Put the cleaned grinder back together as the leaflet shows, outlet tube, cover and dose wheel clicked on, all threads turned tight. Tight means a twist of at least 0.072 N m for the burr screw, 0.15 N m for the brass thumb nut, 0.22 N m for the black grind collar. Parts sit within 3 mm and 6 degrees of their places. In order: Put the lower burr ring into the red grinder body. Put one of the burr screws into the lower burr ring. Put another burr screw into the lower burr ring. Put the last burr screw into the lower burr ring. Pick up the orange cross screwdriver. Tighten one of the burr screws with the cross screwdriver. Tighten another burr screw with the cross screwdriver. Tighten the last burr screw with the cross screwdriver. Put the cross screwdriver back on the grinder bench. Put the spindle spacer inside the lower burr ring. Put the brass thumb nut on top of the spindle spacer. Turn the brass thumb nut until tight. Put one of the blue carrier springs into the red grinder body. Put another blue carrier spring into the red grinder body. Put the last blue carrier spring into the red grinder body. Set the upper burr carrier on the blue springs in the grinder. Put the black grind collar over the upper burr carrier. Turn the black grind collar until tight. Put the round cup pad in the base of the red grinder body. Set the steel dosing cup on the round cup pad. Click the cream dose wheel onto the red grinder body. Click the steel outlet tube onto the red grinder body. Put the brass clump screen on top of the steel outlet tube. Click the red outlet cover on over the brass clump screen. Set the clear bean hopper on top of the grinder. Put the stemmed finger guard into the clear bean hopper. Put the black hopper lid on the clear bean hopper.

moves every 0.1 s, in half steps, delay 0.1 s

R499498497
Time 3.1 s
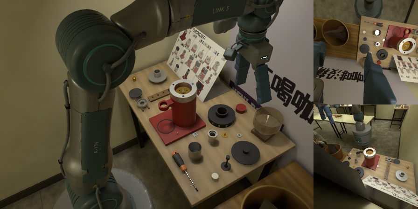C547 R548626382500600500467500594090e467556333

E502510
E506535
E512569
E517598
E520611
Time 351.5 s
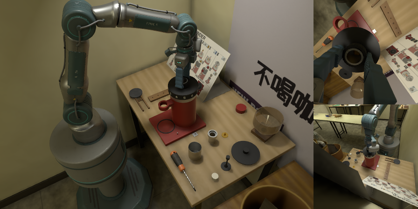C547 R513682456500600499555501584056e424592435

R511500472500624500500
R504500470498624499500
R498500470500624500500
R492500469500624500500
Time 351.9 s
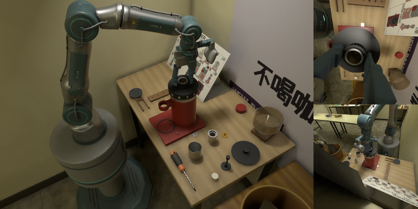C547 R516682451499600500599501513056e426592434

R485500471500624500500
R479500475498624501500
R476500479498616501500
R481500488499576501500
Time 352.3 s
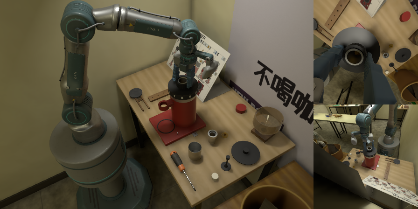C547 R514682445500600501574501433056e424591432

hold
hold
hold
R496500500499498502512
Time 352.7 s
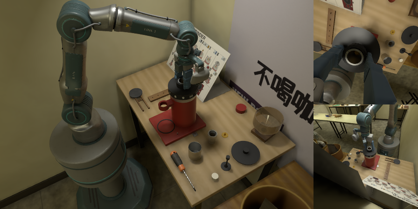C547 R512682444500600501547501412056e422591431

hold
hold
R497498501
R498498499
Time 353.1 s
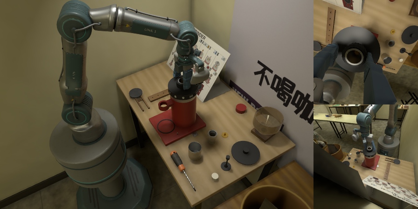C547 R512682444499600500547501412068e422591432

R500496496
R507496499500474500500
R516496509501430498500
R520498521500392500500
R518498528500376500500
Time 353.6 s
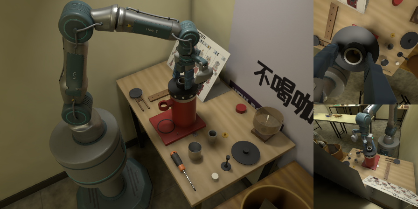C547 R514682444499600500572501430068e425592432

R512498531500374500500
R505498533502376499500
R496498534501376498500
R489498534502376498500
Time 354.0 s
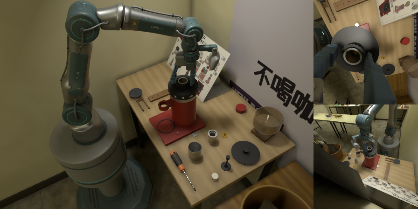C547 R517682450499600499600501499068e427593434

R482496531500376498500
R477498527500376500500
R472498522500376500500
R468498515500376500500
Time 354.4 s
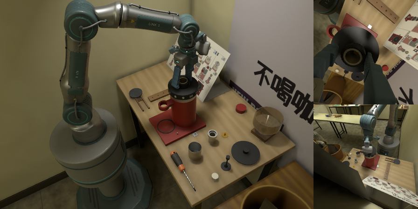C547 R513682457500600499557501582068e424592436

R464496509500376500500
R463498503500376500500
R465498493500376500500
R468498485500376502500
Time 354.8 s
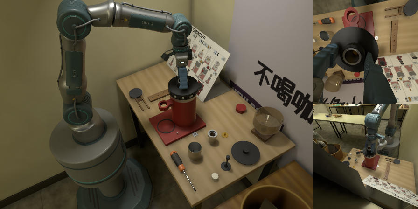C547 R507682458501600499475501597068e417590435

R470496478499376502500
R476498475500376500500
R479498470500376500500
R487498468500376500500
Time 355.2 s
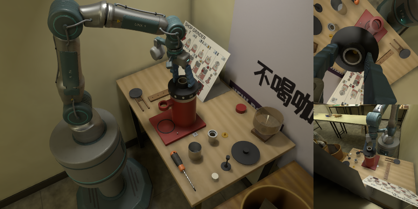C547 R502682454501600501410501544068e413588432

R496496465498376501500
R503498465498376500500
R506498474498402500495
R507498490500448500500
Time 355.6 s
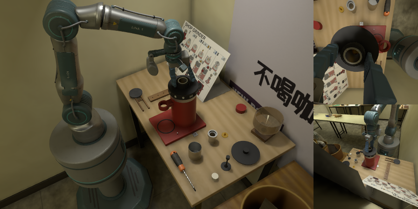C547 R501682447500600501408501461068e412588431

R505498498500484500485
R502498501
hold
hold
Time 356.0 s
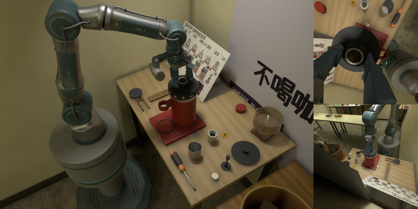C547 R503682447500600501414501449057e413588431

hold
R496498500498502499490
hold
hold
R494498510502546501500
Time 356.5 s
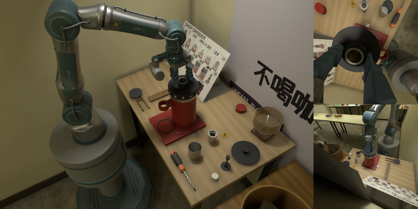C547 R503682447501600500414501450057e413588431

R490498522502594501500
R494500528500620500500
R499498531502620500500
R506498528502622500500
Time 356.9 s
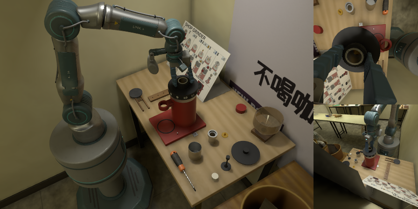C547 R502682450501600500400501498057e413588432

R509498527502622500500
R517498523502620499500
R520498518502620499500
R523498513503622500500
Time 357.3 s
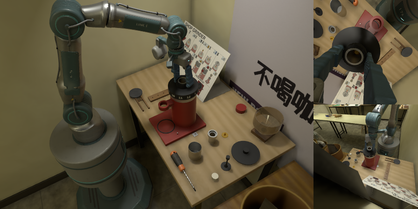C547 R505682456501600499440501580056e417590434

R525500508503622499500
R525500500503622499500
R525500494502620498500
R523500489502622498500
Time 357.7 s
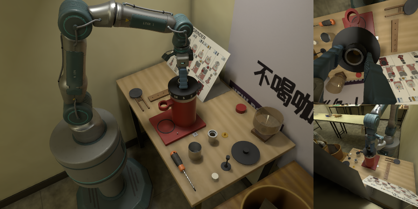C547 R511682457500600499521501598056e423591435

R522498482500622500500
R517500478500622500500
R512500475500622500500
R505500472500620500500
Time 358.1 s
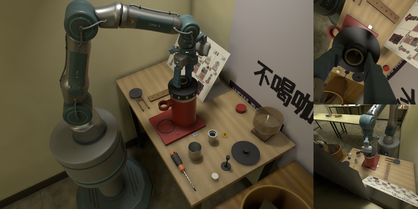C547 R515682454499600499581501558056e426592435

R499500471500620500500
R494500470498622500500
R488500472498614500500
R490498482498576500500
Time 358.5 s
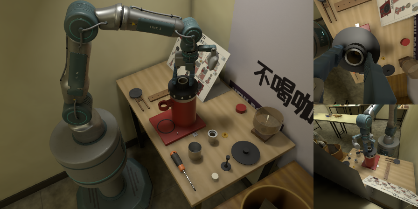C547 R516682448500600500595501469057e425592433

R490498491499536503490
R493498499498510501490
R496498500499504503490
hold
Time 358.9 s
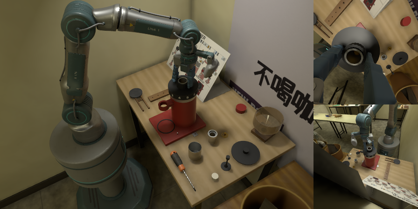C547 R515682446500600500586500449058e425592432

hold
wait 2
R490498495501532502500
R487498489501556502500
R486498490501550502500
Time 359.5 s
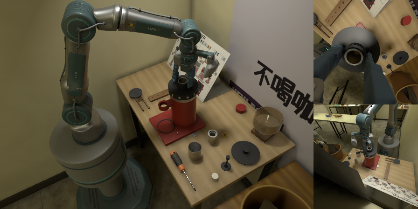C547 R515682446500600500583500444058e425592432

hold
R494498497499504501490
R496498499499500501490
R496498499499500501490
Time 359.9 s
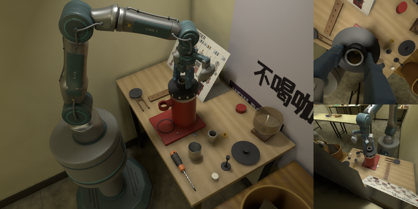C547 R514682445500600501569500428056e423591432

hold
hold
R490498496500530503500
R486498492500554503500
R485498493500550503500
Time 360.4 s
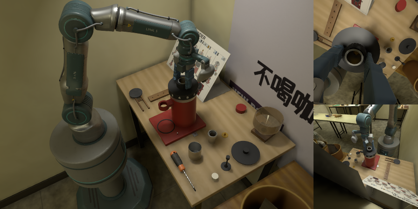C547 R513682444500600500562500421058e423591432

R489498498500526500490
R495498501500510500490
R496498503501506503490
hold
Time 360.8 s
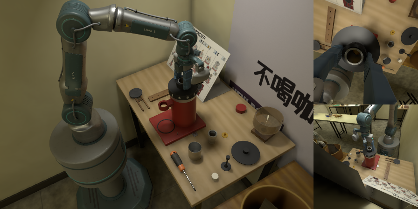C547 R512682443500600500549500413058e422591432

hold
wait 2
R496498503502504501511
hold
hold
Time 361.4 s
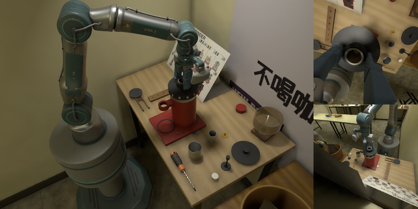C547 R512682443499600500549500413064e422591432

hold
hold
hold
hold
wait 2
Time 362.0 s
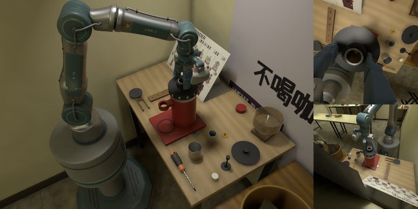C547 R512682443499600500547501412069e422591431

R498490499
R499480497500498500500
R492456502502488501500
R476442515504474502500
R452446532509448505500
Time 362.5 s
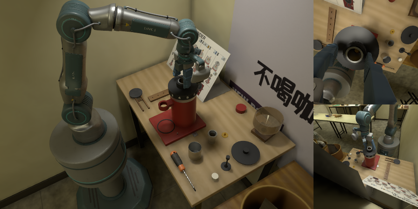C547 R512679443499600501550501413069e421591431

R430466546510426506500
R425492550515410507500
R428506549518406508500
R431518545522404507500
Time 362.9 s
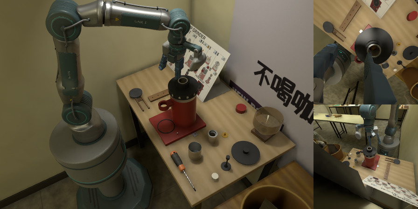C547 R499672452492599507587510452069e412588431

R434524544522402505503
R438528540526402503500
R441528538528402501505
R445532536530404500500
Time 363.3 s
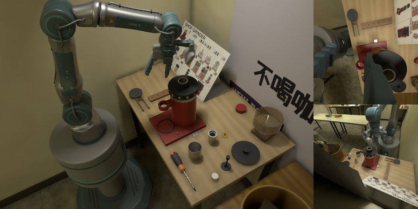C547 R488676459484598512598515510072e409588432

R446534534531406499500
R449534532534408497500
R451532530535408497504
R453532530538410495500
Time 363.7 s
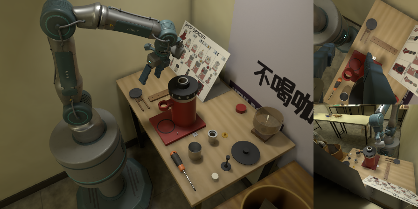C547 R477683466473595519571506571074e409588432

R454534529540412493500
R455534526540414491500
R458534526541414491504
R458536526543416490500
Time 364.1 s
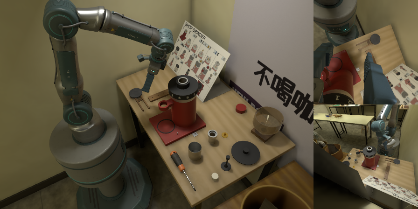C547 R468690472464590524516481597078e411588433

R458536525545420490500
R458536524544422489500
R458538525545424487503
R461540525546426487500
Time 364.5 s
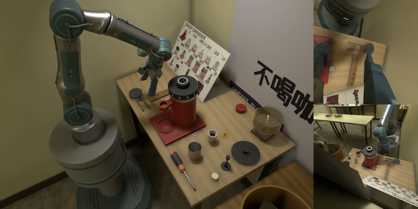C547 R460698477456585528462454580082e415589435

R461538524549428487500
R462540523548430485500
R461542524548432485500
R460544523548434484500
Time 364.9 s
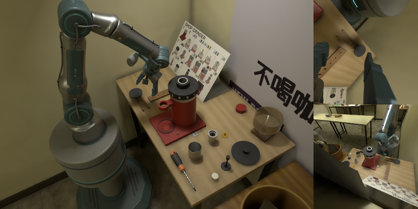C547 R452708483448580530424440526085e422591439

R462544523549436484500
R460546522549438482500
R461548523548440482500
R460552524548442484500
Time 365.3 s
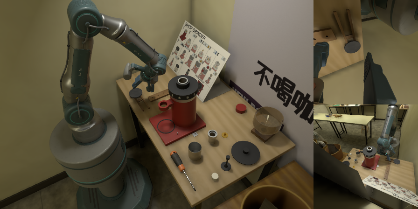C547 R445716487443575532418447477085e427594443

R461554526548444483500
R459558523545448484500
R462556522543454484500
R468550517533466486500
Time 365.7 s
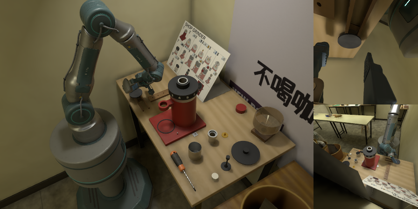C547 R436729493437571532434474429085e438601452

R476538512524476491500
R485524508513486495500
R493512504506492497500
hold
